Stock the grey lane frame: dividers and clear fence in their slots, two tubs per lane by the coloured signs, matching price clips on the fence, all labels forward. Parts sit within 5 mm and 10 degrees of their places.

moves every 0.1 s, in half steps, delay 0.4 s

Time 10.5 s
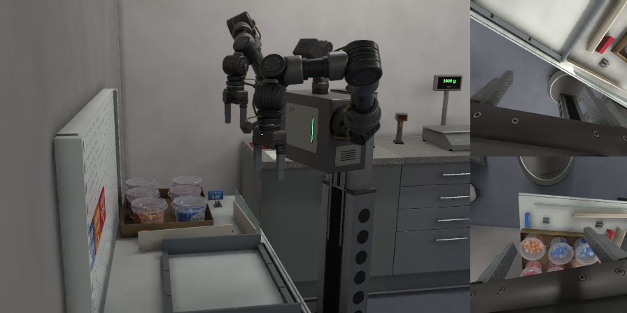C514 R499580703500600500546500411110e505490768 L523597589500600500454500589110e585519591

hold
R500496500 L500496500
R500488500e500490500 L500490500e500490500
R500478500e500478500 L500478500e500478500
R501468502e497466499 L501468502e499466498
R501458502e500458500 L501458502e500458500
R500450500e503454501 L500448500e501452502
R500444500e505452502 L500444500e501450504
R500448500e503454501 L500450500e501452502
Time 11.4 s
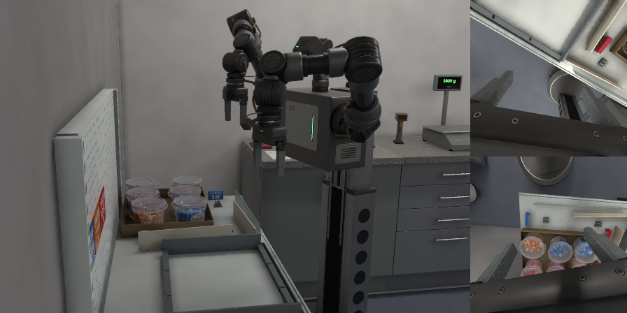C514 R499577703500600500546500411110e505488768 L523593589500600500454500589110e585516592

R501456502e500456500 L500456500e500456500
R500458500e500456500 L500456500e500456500
R500458500e500456500 L500456500e500456500
R500456500e500456500 L500456500e500456500
R501454502e500456500 L501454502e500456500
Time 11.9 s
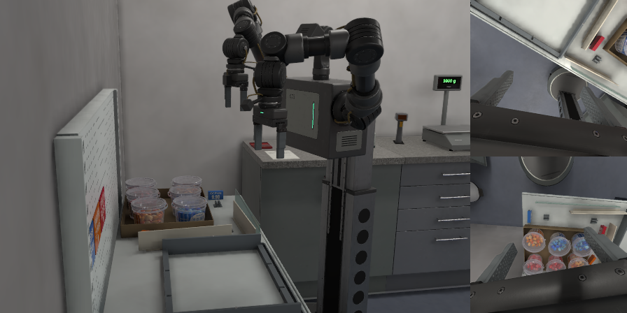C514 R499564703500600500546500411110e506476768 L523580589500600500454500589110e585504592

R501458502e500458500 L501458502e500458500
R500458500e500458500 L500456500e500458500
R500460500e499458498 L500460500e500458500
R500458500e499458498 L500458500e500458500
R500458500e500458500 L500458500e500458500
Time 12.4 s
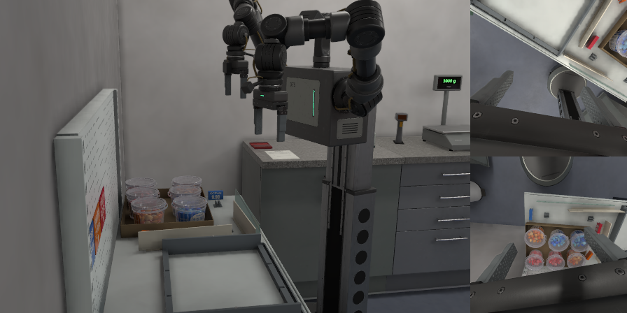C514 R499552703500600500546500411110e506464768 L523569589500600500454500589110e585493592

R500458500e500458500 L500458500e500458500
R500458500e500458500 L501458502e500458500
R501458502e500458500 L501458502e500458500
R501460502e498458501 L500460500e499460498
R500458500e498458501 L500458500e499458498
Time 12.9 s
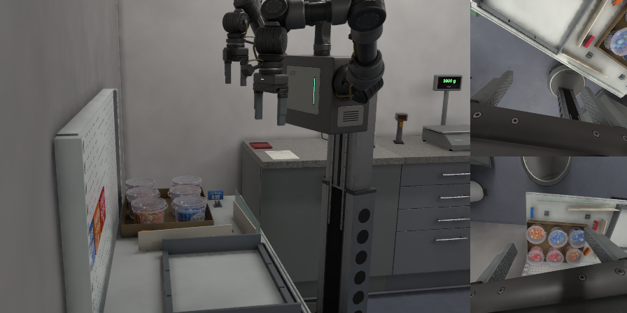C514 R499542703500600500546500411110e506453768 L523558589500600500454500589110e585482592

R500462500e497458499 L500462500e501460497
R500470500e494462496 L500470500e500464496
R500482500e497474497 L502482499e500478496
Re499490498
hold
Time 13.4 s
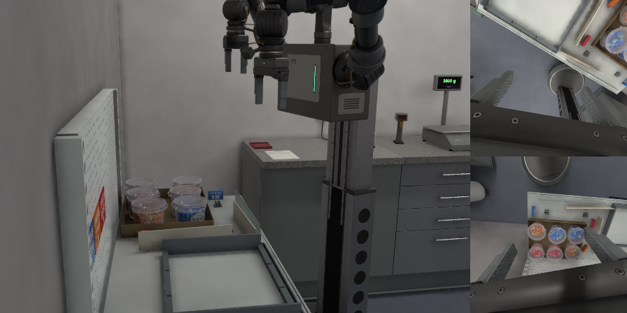C514 R499531703500600500546500411110e506442768 L523547589500600500454500589110e585471592

hold
hold
hold
R501498502
B500500497
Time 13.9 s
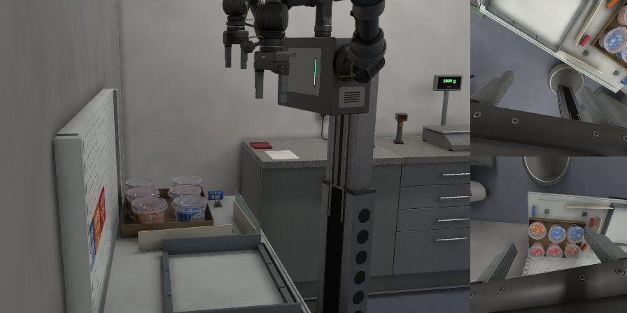C514 R499528702500600500546500411110e505437768 L523544588500600500454500589110e585466591

B500500491
B500500484
B500500477
L497498503 B500500472
B500500466
R499500503 L497498503 B500500460
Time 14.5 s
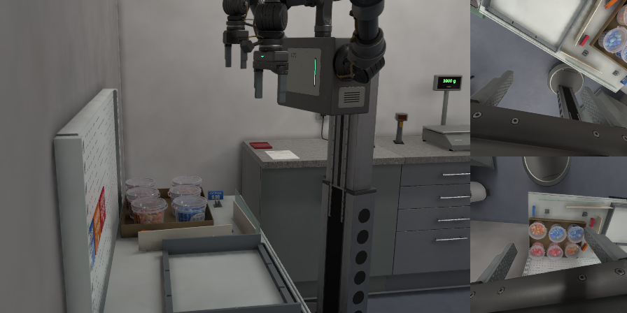C514 R499528703500600500545500411110e505437769 L522544589500600500455500589110e583466591

B500500454
B500500449
B500500445
R500498504 L499500503 B500500440
B500500436
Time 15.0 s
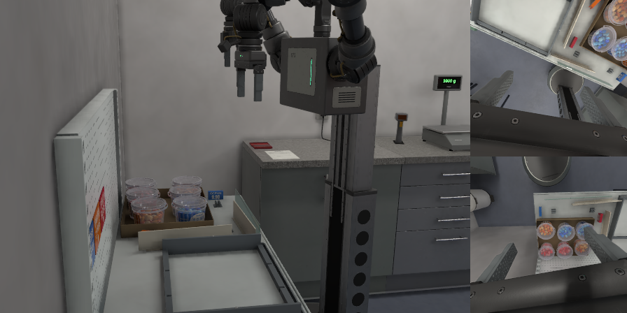C514 R497528714500600500535500406110e510437778 L506544598500600500465500594110e568466593

B500500430
B500500427
L501498502 B500500424
L501498502 B500500420
B500500418
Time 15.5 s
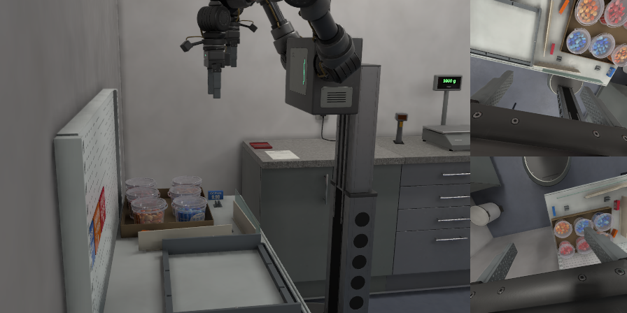C514 R495528734500600500515500401110e521437794 L481544618500600500485500599110e540466601

B500500415
B500500414
B500500413
B500500411
R503500501 B500500412
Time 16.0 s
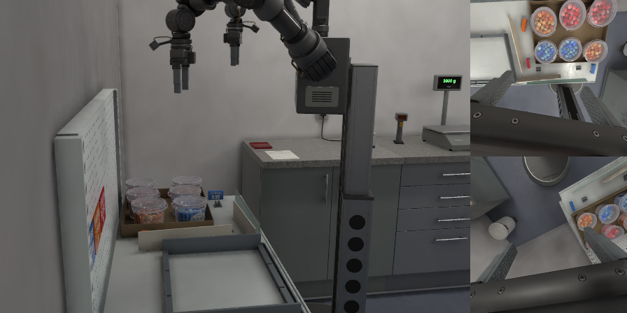C514 R499528761500600500487500401110e541437811 L453544653500600500513500599110e506466621

B500500410
B500500411
B500500412
B500500414
B500500416
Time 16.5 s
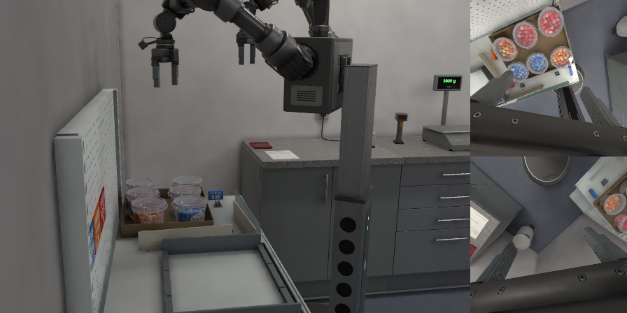C514 R513528788500600500457500410110e569437823 L436544701500600500544500590110e475466653

B500500418
B500500420
B500500422
B500500426
B500500430
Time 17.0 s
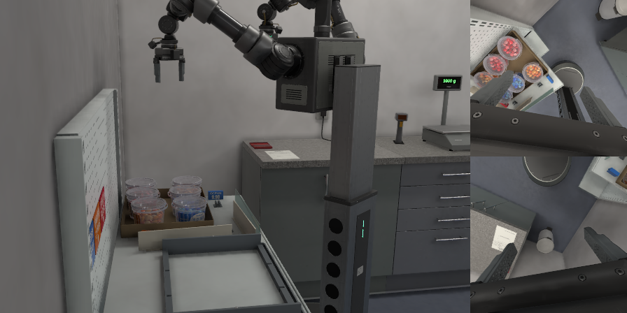C514 R535528810500600500430500428110e599437825 L434544751500600500570500572110e457466694

B500500434
R499500498 B500500439
B500500444
B500500449
L499500498 B500500453
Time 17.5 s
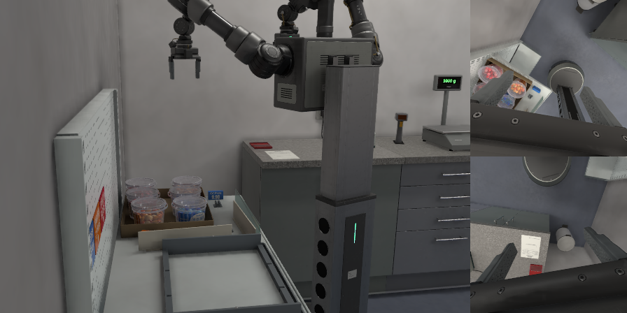C514 R559528822500600500413500450110e624437820 L446544794500600500587500550110e452466732

L499500498 B500500458
L499500498 B500500464
R499498498 B500500471
R497498499 B500500477
L497500497 B500500483
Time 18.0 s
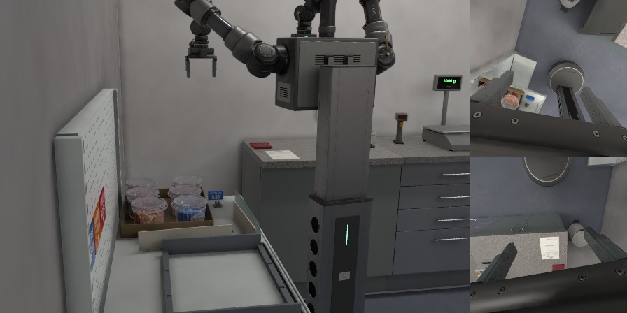C514 R578528827500600500405500468110e641437811 L462544822500600500595500531110e455466760

R497500499 L497500497 B500500489
hold
L499500498 B496500499
B490500501
B481500501
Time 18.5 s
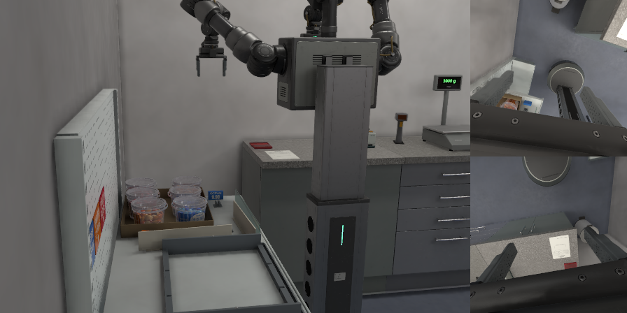C514 R588528828500600500402500478110e649437806 L471544834500600500598500522110e458466774

B473500500
B464500500
B457500500
B450500500
B444500500
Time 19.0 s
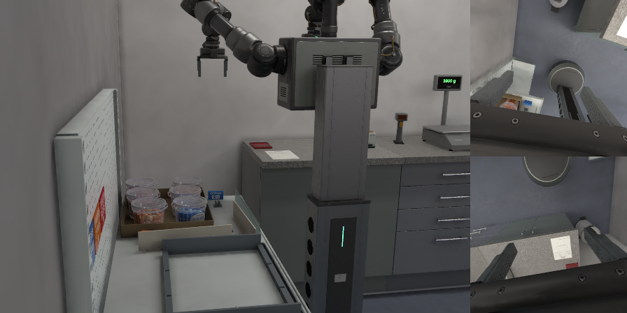C514 R589528825500600499402500479110e650437801 L472545832500600499598500521110e459466771

B440500500
B435500500
B432500500
B429500500
B427500501
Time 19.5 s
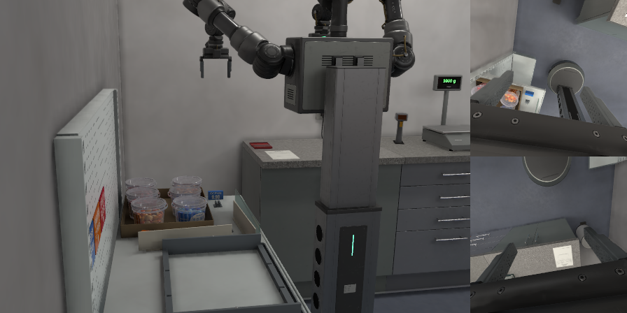C514 R594528802500600500402500479110e655437779 L478544809500600500598500521110e464466748

B425500501
B427500500
B427500500
B429500500
B433500500
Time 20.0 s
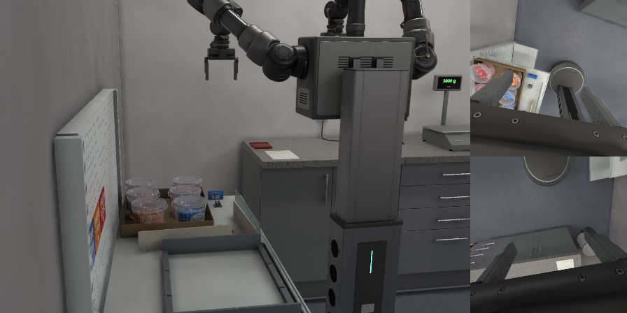C514 R601528766500600500402500479110e663437743 L485544773500600500598500521110e471466713

B437500500
B442500500
B447500500
B454500500
B462500500
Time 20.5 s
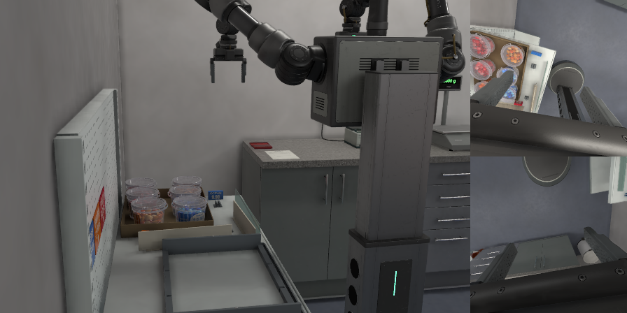C514 R609528729500600500402500479110e670437707 L493544736500600500598500521110e479466676

B469500500
B477500500
B485500500
B494500500
B499500503
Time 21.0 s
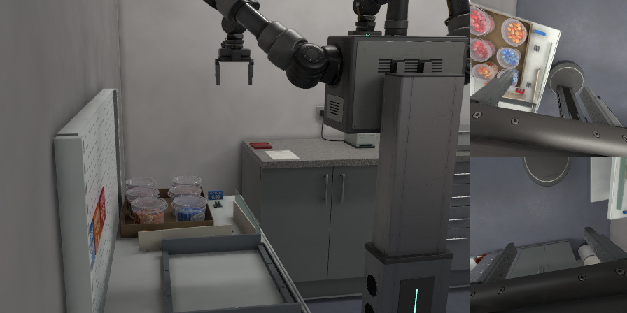C514 R615527703500600500402500479110e676437681 L498544710500600500598500521110e485466650

B500500508
B500500514
B500500520
B500500527
R498498494 L498498494 B500500533
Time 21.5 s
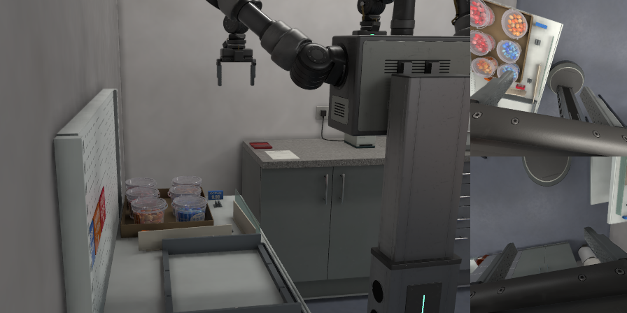C514 R616527696500600500402500479110e677437674 L500544703500600500598500521110e486466643

B500500539
B500500544
L498500501 B500500549
L499500498 B500500554
R499500498 B500500559
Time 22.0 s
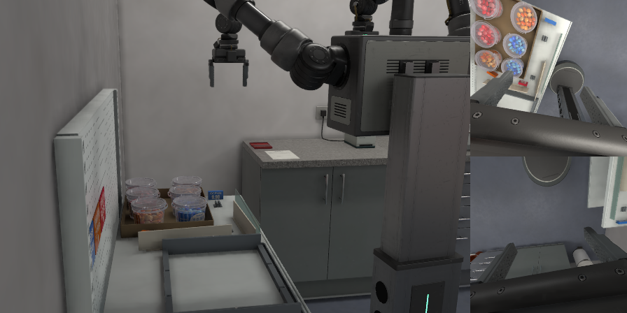C514 R608528696500600500404500471110e671437679 L492544693500600500596500529110e483466632

B500500563
B500500567
L499500498 B500500571
B500500575
B500500579
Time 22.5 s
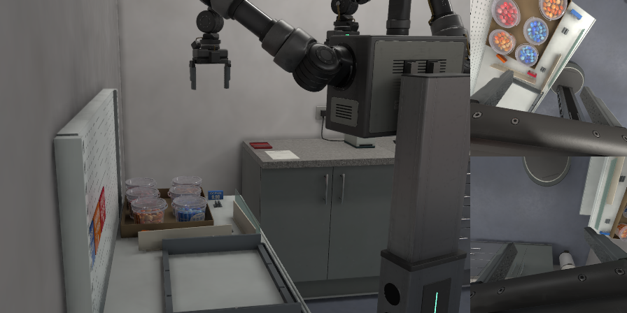C514 R590528693500600500411500454110e655437687 L476544668500600500589500546110e479466606

B500500582
B500500583
B500500585
B500500586
L502498499 B500500589
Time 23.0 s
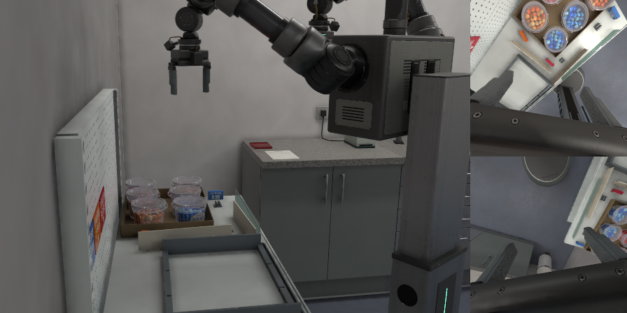C514 R567528682500600500426500432110e631437693 L463544629500600500574500568110e483466569

B500500588
B500500590
R501498497 L502500499 B500500589
B500500588
B500500588
